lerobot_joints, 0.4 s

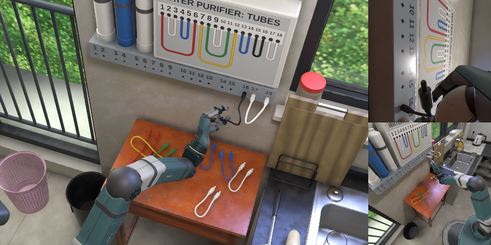R joints 17 32 103 -84 -30, 719 -211 396, 81 -57 10, 15 37 92, 12, tips 15 28 125, 15 65 126, 7 44 74. Torso joints 513. Base. Camera -333 -455 1649, 59 22 -78, 40 -91 4
{"j1.pos": 17.5, "j2.pos": 32.0, "j3.pos": 103.3, "j4.pos": -84.3, "j5.pos": -30.0, "grip.pos": 12, "thumb_x.pos": 15.0, "thumb_y.pos": 28.0, "thumb_z.pos": 124.6, "index_x.pos": 14.9, "index_y.pos": 65.5, "index_z.pos": 125.6, "middle_x.pos": 6.6, "middle_y.pos": 43.9, "middle_z.pos": 74.5, "t1.pos": 513.4, "forward.pos": 0.0, "left.pos": 0.0, "turn_left.pos": 0.0}

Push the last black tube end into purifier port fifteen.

{"j1.pos": 17.6, "j2.pos": 30.5, "j3.pos": 105.9, "j4.pos": -85.5, "j5.pos": -30.0, "grip.pos": 22, "thumb_x.pos": 14.9, "thumb_y.pos": 19.9, "thumb_z.pos": 124.7, "index_x.pos": 14.9, "index_y.pos": 73.8, "index_z.pos": 125.6, "middle_x.pos": 6.6, "middle_y.pos": 43.8, "middle_z.pos": 74.5, "t1.pos": 513.4, "forward.pos": 0.0, "left.pos": 0.0, "turn_left.pos": 0.0}
